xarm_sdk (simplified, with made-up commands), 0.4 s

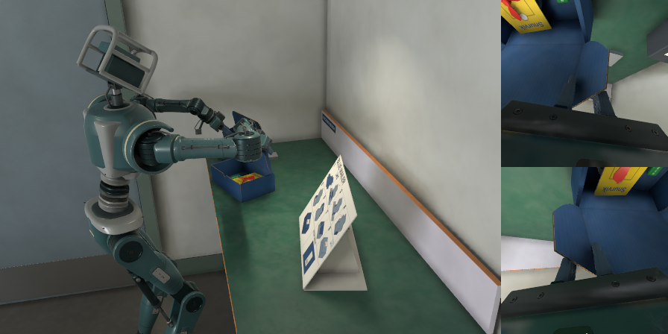R 562 -132 202, 66 25 -71, -37 93 -1, 27. L 562 145 198, 66 -25 -71, 37 93 1, 28. Base. Camera -436 -1577 944, 49 77 -42, 83 -56 -6
right.set_servo_cartesian([561.7, -131.6, 201.6, -179.2, 44.9, -157.8])
right.set_gripper_position(208)
left.set_servo_cartesian([562.1, 145.5, 197.7, 179.0, 44.9, 157.5])
left.set_gripper_position(215)
base.move(0.0, 0.0, 0.0)

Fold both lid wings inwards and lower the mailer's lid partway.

right.set_servo_cartesian([557.7, -112.6, 202.0, -179.6, 45.1, -174.9])
right.set_gripper_position(165)
left.set_servo_cartesian([558.3, 126.3, 197.5, 179.2, 44.8, 174.4])
left.set_gripper_position(173)
